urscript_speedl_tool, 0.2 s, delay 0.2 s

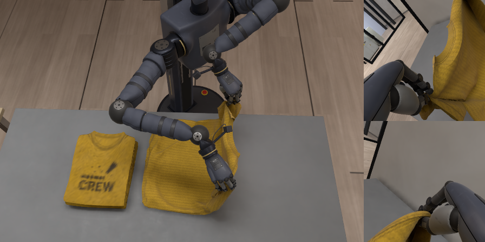R 140 1114 337, 37 86 -34, 30 -46 -83, 0, tips 16 39 125, 23 50 125, 8 49 126, -12 47 122, -28 49 109. L 156 1114 696, 10 99 -11, -64 15 75, 0, tips 12 -44 122, 24 -52 126, 4 -56 125, -12 -49 122, -28 -50 109. Base. Camera 2179, -3 88 48, 100 4 0

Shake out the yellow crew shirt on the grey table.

speedl(in_tool([0.074, -0.002, 0.127, 0.10, 0.02, -0.16]), a=5) # right
rq_move(255) # right
set_thumb([0.000, 0.000, 0.000]) # right
set_index([0.000, 0.000, 0.000]) # right
set_middle([0.000, 0.000, 0.000]) # right
set_ring([0.000, 0.000, 0.000]) # right
set_little([0.000, 0.000, 0.000]) # right
speedl(in_tool([-0.075, -0.062, 0.107, -0.01, -0.03, -0.23]), a=5) # left
rq_move(255) # left
set_thumb([0.000, 0.000, 0.000]) # left
set_index([0.000, 0.000, 0.000]) # left
set_middle([0.000, 0.000, 0.000]) # left
set_ring([0.000, 0.000, 0.000]) # left
set_little([0.000, 0.000, 0.000]) # left
set_base([0.000, 0.000, 0.00])
